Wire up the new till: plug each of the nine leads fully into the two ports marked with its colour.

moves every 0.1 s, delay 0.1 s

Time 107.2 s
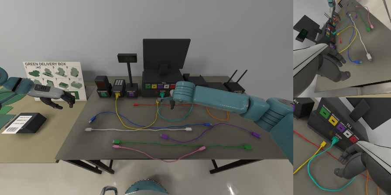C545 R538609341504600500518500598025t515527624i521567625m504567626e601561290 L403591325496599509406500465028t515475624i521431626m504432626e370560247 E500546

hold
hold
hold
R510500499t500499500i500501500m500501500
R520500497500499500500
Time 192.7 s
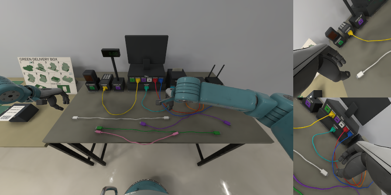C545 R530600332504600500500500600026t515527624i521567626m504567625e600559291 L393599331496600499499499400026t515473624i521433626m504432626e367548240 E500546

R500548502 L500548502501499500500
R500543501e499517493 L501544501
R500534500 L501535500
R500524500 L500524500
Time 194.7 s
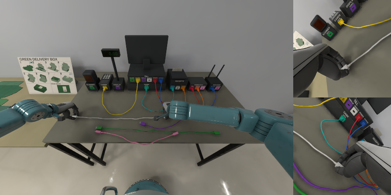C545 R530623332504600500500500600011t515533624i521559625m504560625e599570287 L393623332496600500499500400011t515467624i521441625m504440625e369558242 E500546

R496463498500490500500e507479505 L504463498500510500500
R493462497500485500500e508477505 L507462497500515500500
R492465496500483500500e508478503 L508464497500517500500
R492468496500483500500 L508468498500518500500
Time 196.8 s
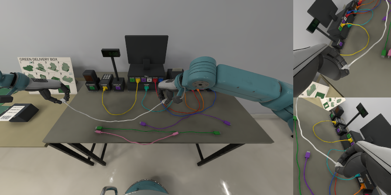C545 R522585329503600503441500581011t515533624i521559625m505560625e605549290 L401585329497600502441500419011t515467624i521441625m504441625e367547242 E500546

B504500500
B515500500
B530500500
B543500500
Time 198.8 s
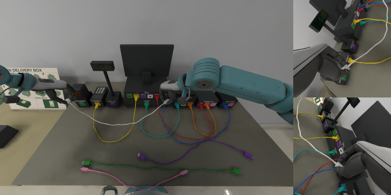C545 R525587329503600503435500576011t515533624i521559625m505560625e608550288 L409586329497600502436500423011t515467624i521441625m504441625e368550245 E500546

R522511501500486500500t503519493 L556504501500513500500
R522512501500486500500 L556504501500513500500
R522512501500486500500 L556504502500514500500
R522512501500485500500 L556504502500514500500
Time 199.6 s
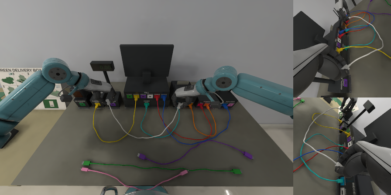C545 R544597330501600504410500543011t516533624i521559625m505559625e620552275 L456589330498600503411500454011t515467624i521441625m504441625e386568272 E500546

R522515503500485500500 L556504502500514499500
R521516504500485500500 L555505502500514500500
R520519505500485499500 L555507503500514500500
R519522507500485499500 L555509505500514499500
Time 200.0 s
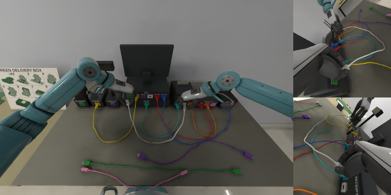C545 R553603331500600504403499523011t516533624i521559625m505559625e622554272 L480591331498600504404499474011t515467624i521441625m504441625e402572285 E500546

R517528512500486500500 L552513511501515499500
R515531516501487500500e488510512 L548516515501515500500
R510526518501491499500 L537516519501512500500
R506517519500495499500 L524514520501508499500
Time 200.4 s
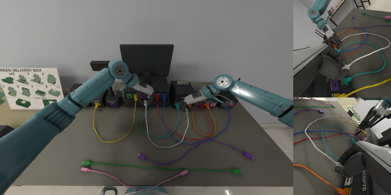C545 R560615337500600504400500504011t516533624i521559625m505559625e618559275 L502597336499600504400500495011t515467624i521441625m504441625e422572294 E500546

R502510516 L511510519500504499500
R500506512501499500500 L503506516
R500503507 L500503509
L500500503501500500500
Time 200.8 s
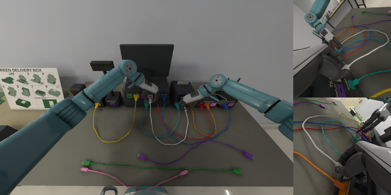C545 R561619343500600504400500500011t516533624i521559625m505559625e613561280 L506601344500600504400500500011t515467624i521441625m504441625e432570297 E500546

hold
R500499500
hold
hold
hold
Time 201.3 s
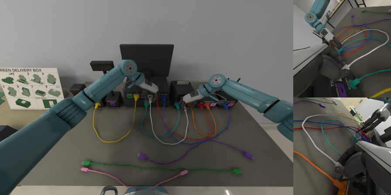C545 R561619343500600505400500500011t516533624i521559625m505559625e612561280 L506601344500600505400500501011t515467624i521441625m504441625e432570298 E500546

R501500504499499500500 L500501504t501482494i499513495m501508497
R501501508499498499500 L500502508499501499500
R500501508 L500501508
R499501505 L500500505
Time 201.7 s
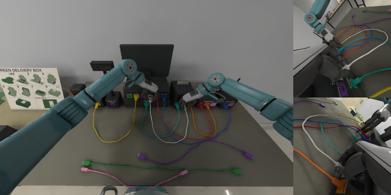C545 R561619345500600504400500498011t516533624i521559625m505559625e611561282 L506602346501600504400501501011t515467624i520441625m505441625e434569298 E500546

R500500504 L500500503
R500499504 L500500503
L500500503
hold
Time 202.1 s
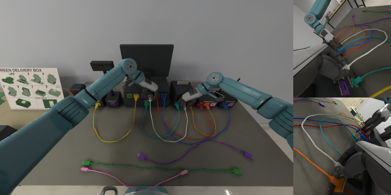C545 R561619347501600503400501498011t517534624i521559625m505559625e609561284 L506601347501600503400501502011t515467624i520441625m505441625e435569299 E500546

hold
Rt500519493m499494498
R501501503501498500500t501525490i499483493m500492497 L499501503501501500500t502475490i500517493m500509496
R502501506502493501500t501527489i499482493 L499501505503505500500t502473489i499518492m500509495
R502501508504492501500i499481492 L498501508505506500500t502472489i499519492m500510495
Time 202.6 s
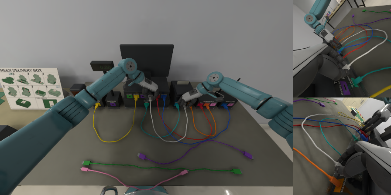C545 R561619347501600504400501497011t517534624i521559625m504559625e609562284 L506601348501600504400501502011t516467624i521442625m505442625e435568299 E500546

R502501510506494501500m500491496 L498502509506505500500
R503501511506497500500 L496502511506503500500
R503501512506499500500 L496502511505501499500
R504501512505500500500 L496502512505500500500
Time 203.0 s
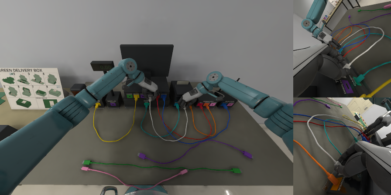C545 R561620349499600509401500488010t519535624i521560625m504559625e607562286 L506602349502599510401501510010t519466624i524441625m505442625e435568300 E500546

R504501513504501500500 L496502512504499500500t500473488i496519492m499509496
R504501513 L496502513503499500500
R504501514503502500500 L496502514
R503501512 L496502514
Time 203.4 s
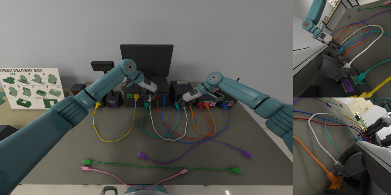C545 R562619350498599513401500487010t519536623i521562626m504560626e607563286 L506602350503599514401502511010t519465624i522440626m504441625e434569300 E500546

hold
hold
hold
R502501506501501500500t499513496i499489497m500495498 L498501506501499500500t500487496i500511497m500505498
R501500501500500500500t499500500i500499500m500499500 L499501501500499500500t500501500i500501500m500501500
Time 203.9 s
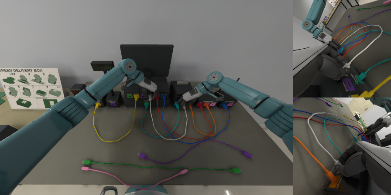C545 R561620351498599513401500487010t520536623i521562626m504560626e607563286 L506602351503599514401502512010t519465623i521439626m504441625e435569300 E500546

R501500501t500499500i500501500m500501500 L500501500i500499500m500499500
Rt500499500i500501500m500502500 Lt500501500i499499500m500498500
R500501501t500499499i500502499m500502499 Lt500501500i500498500m500497500
R500500500t500498500i500502500m500503500 L499500501t500502500i500497500m500497500
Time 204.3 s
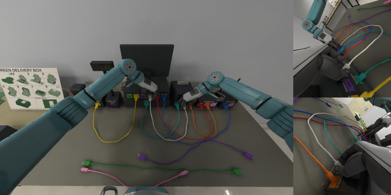C545 R562619349498599513401500487014t520534624i522564626m504562626e608562284 L506601349503599514401502511014t519467624i521438626m504439626e434569298 E500546

R500493497t498493500i500505499m500506499 L500497499t499506500i500494499m500493499
R500486494500501500500t496493501i500503500m500505500 L500492496t498505500i500496499m500492499
R500484489500505500500m500502500 L500487492500499500500t497504501m500494500
R500486486499511501500e519491484 L500486489500497500500t498502500m500499500e490496500
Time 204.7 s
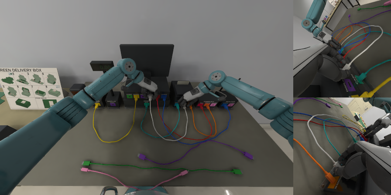C545 R562616348498599513401500487024t518529624i522568625m504567625e610561282 L506600349503599514401502511024t518472624i521433625m504433625e433569298 E500546

R500489484499515501500i500499500e522491479 L500489485499494500500
R500492483499518501500t499499500e521492478 L500493483499491500500m500502500
R500494483499519501500 L500497483499490500500t499500500
R501495484499519501500t499500500 L500498483499490499500
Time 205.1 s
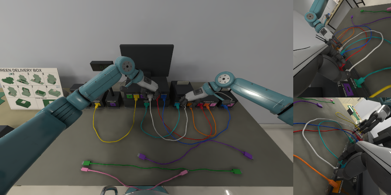C545 R562612341500599512400499508026t516527624i522567626m504567625e619558275 L506596343502599514400502502027t516474624i521432625m504432625e428569297 E500546

R503496486500519501500 L501500485499490499500
R505496487500519501500 L500501487499489500500
R508497488499518501500 L500502487499489500500
R511498489499519501500 L500503488499490499500
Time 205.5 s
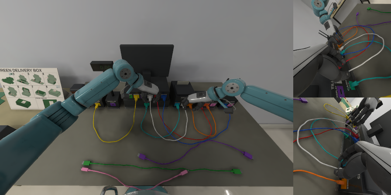C545 R563610335503599512406498535026t515526624i522567626m504567625e626555266 L506595337500599513401502487026t515473624i521432625m504433625e424572295 E500546

R513498490499519501500 L500503490499490499500
R515498491499519501500 L500503490499490500500
R518499492499519501500 L499504490499490500500
R519500493500519501500 L499504491499489500500
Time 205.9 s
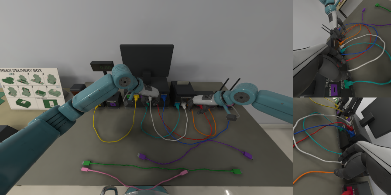C545 R568609331504599510420498560026t515526624i522567626m504567625e630552257 L506596332499599512404503472026t515473624i521432625m504433625e422575293 E500546

R520500493500519501500 L499504492499489500500
R522499494499519501500 L500505491499490500500
R523500494499519501500 L500505491499490500500
R522500494500519501500 L499504492499490499500
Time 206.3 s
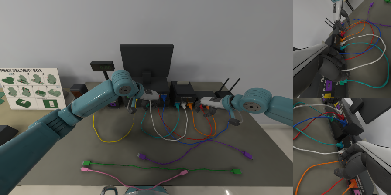C545 R577609328505600508440497580026t515526624i522567626m504567625e634549249 L505598328498599510410503457026t515473624i521432625m504433625e421578291 E500546

R522500494500519500500 L500504492499490499500
R523500494499519500500 L499505492499490500500
R523500494499519501500 L500505492499489500500
R523500494499519501500 L499505492499489500500
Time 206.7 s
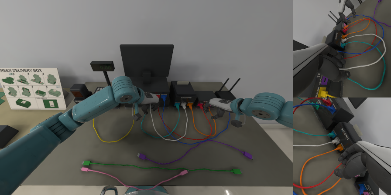C545 R587609325506600506464497593026t515526624i522567626m504567625e635546243 L505600324497600509417503444026t515473624i521432625m504433625e422581289 E500546

R522500494499519501500 L499505493499490500500
R523500494500519500500 L500506493499490500500
R523500494500519500500 L500506493499490500500
R523500494499519501500 L500505492499490500500
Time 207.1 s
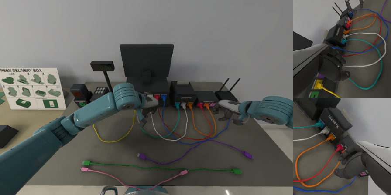C545 R597609322506600503492497600026t515526624i522567626m504567625e636543238 L505603321496600506427502431026t515473624i521432625m504433625e423584288 E500546

R523500495499519501500 L499505492499489500500
R523500495499519500500 L499505493499489500500
R523500494500519500500 L499505493500490499500
R523500494500519501500 L499505492500490499500
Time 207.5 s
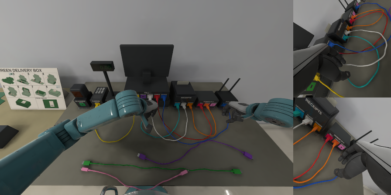C545 R606609320506600500520499598026t515526624i522567626m504567625e637541236 L504605318496600504439501421026t515473624i521432625m504433625e426586286 E500546

R523500494499519501500 L500505492499490500500
R523500494499518500500 L500505493499490500500
R523500494499518500500 L499506493499490500500
R522500494500518500500 L499505493499490500500
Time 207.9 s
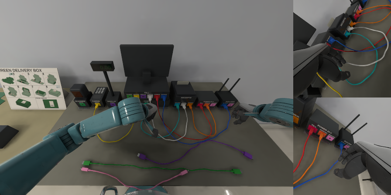C545 R616609317504600498546499589026t515526624i522567626m504567625e637540234 L504607314496600503452501413026t515473624i521432625m504433625e428590284 E500546

R518500495500516500500 L500504494499491500500
R514500497499512500500 L500503495499493500500
R507500498
R502500499500502500500
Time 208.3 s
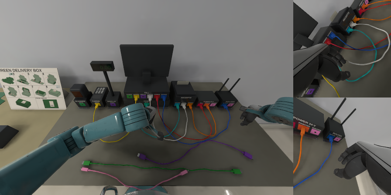C545 R624608315503600497565500576026t515526624i522567626m504567625e637540234 L504609312496600501463500407026t515473624i521432625m504433625e431592282 E500546

hold
hold
B499500500
B491502500
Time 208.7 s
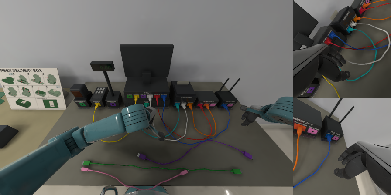C545 R625608315503600497567500575026t515526624i522567626m504567625e637540234 L504609312496600501464500407026t515473624i521432625m504433625e431592282 E500546

R500500500 B477505499
B462509499
L499499496501500500500i500501500 B452511499
B449512499
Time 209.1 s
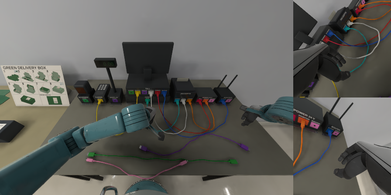C545 R625609315503600497566500575026t515526624i522567626m504567625e637540236 L504609312496600501464499407026t515473624i521432625m504433625e432592285 E500546

B452512498
B461509498
B475506499
hold
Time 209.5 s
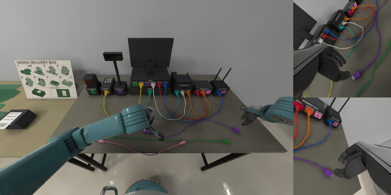C545 R625608315503600497566500575026t515526624i522567626m504567625e637540236 L504609312496600502464500407026t515474624i521433625m504433625e432592284 E500546

hold
hold
hold
hold
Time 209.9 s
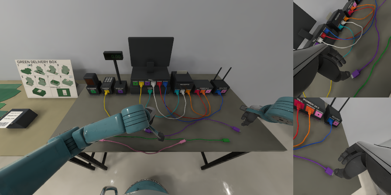C545 R625609315503600497566500575026t515526624i522567626m504567625e637540233 L504609311496600501464500407026t515474624i521433625m504433625e431592282 E500546

hold
hold
hold
R500502500 L500502500t500501500i500498500m500499500
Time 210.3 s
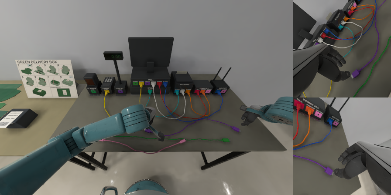C545 R625609315503600497566500575026t515526624i522567626m504567625e637540234 L504609311496600501464500407026t515474624i521433625m504433625e431592282 E500546

R500515500500498500500t500498500i500502500m500502500 L500515500t500502500m500498500
R501530500500496500500 L499529499
R500535500 L499534499
R500532500501498500500 L499532499
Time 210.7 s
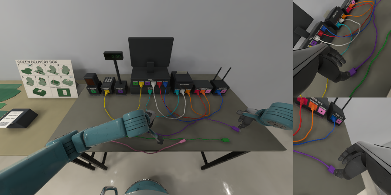C545 R625617315503600497564500577029t515525624i522569626m504569625e637541235 L504617311496600501464500407029t515475624i521431625m504431625e429594280 E500546

R500524500 L500524500
R500516500500500500500 L500516500
R500508500 L500508500
R500503500
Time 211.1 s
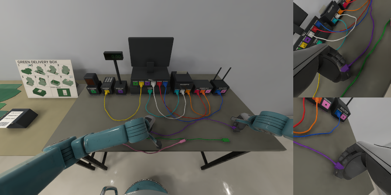C545 R625626315503600497563500577030t515525624i522569626m504569625e636545238 L504626311496600501464500407030t515475624i521431625m504431625e427597275 E500546

hold
Ri499500500
Rt500503500i499497500m500497500 Lt500497500i500501500m500502500
Rt500505500i500495500m500495500 L500500500t500495500i500504500m500504500
R500500499t500505500i500495500m500495500 Lm500504500
R500500499t500505500i500494500m500495500 Lt500496500i500504500m500504500
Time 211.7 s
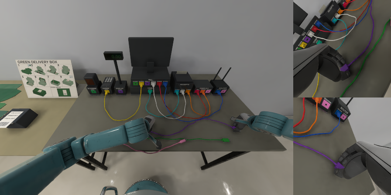C545 R625626315503600498563500577024t515528624i521567626m504566626e636545238 L504626311496600501464500407024t515472624i521433625m504433625e427598275 E500546

Rt500504500i500494500m500495500 Lt500496500i500504500m500504500
Rt500504500i500494500m500495500 Li500504500m500504500
Rt500499500m500499500 L500500500t500497500i500504500m500505500
Rt501508498i500495498m500498499 Lt500501500i500501500m500501500
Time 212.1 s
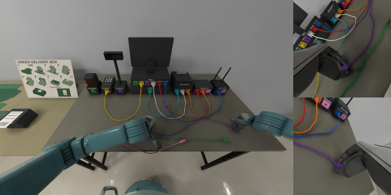C545 R625626315503600498563500577017t515530625i521561626m504561626e636545238 L504626311496600501464500407017t515469624i521437625m504437625e427598275 E500546

R500500500t501517494i499491496m500495497 L500499500t501492498i500504499m500501499
R500496500t502523492i499488495m500493497 L500497500t501484495i500509497m500503498
R500489500i499487495 L500494500t502479492i499512495m500506497
R499479500500497500500m500493497 L500488500t502481493
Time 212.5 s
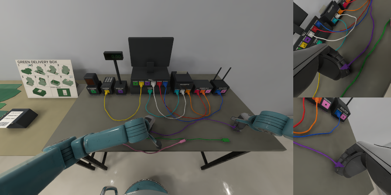C545 R625625315503600497563500577014t515532624i521561625m504561625e636545237 L504625311496600501464500407015t515467624i521438625m504438625e427597275 E500546

R498472501500494500500t502520493 L500482500t502481493i499513495m500508497
R495472502500490500500 L503476501500503500500t502482494i500513496e504490512
R493476502500485500500 L505474503500506500500e505487515
R493480502500483500500 L507475504500508500500
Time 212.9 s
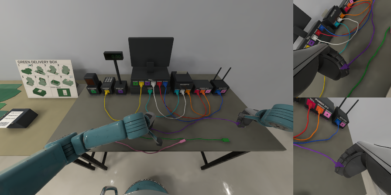C545 R623614316504600498554500584014t515532624i521561625m504561625e637540234 L504617312496600502461500408014t515467624i521438625m503438625e428595278 E500546

R493483502500482500500 L508478504500509500500
R492485502500482500500 L508481505500510500500
R492486502500482501500 L508483506500510500500
R493486502500483501500 L509485505500510500500
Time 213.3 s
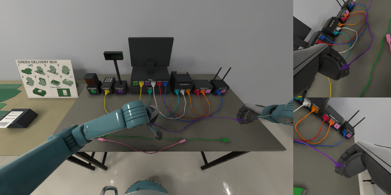C545 R620607316504600499530500595014t515532624i521561625m504561625e637536229 L507608314496600502449500414014t515467624i521438625m503439625e430590284 E500546

R493486502500483500500 L509485504500510500500
R493486502500483500500 L508485505500510500500
R492487502500482500500 L508485505500510499500
R492487502500482500500 L508485505500510499500
